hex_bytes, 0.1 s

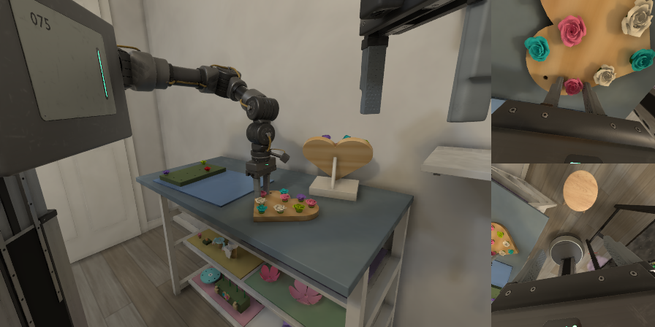R 153 9 226, 0 100 0, 4 0 -100, 110. L 43 309 749, 0 100 0, -67 0 -74, 38. Camera 345, -1 26 97, 100 5 0

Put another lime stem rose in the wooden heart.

8008008008008008000008047FA7BD800800800A85
